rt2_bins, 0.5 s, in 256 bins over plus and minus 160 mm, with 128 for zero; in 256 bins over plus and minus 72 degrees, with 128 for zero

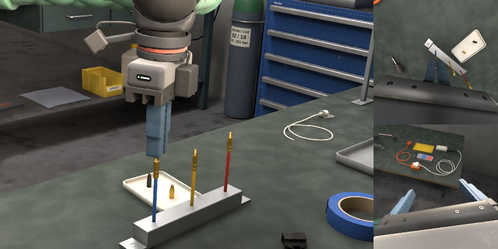R 869 -27 1157, 38 68 -63, 92 -31 22, 110. L 621 792 942, -1 0 -100, -97 24 0, 7. Camera 1296 868 1220, -94 -5 -34, -8 99 6

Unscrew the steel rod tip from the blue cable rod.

0 128 128 128 128 128 128 0 128 128 128 129 128 234 255
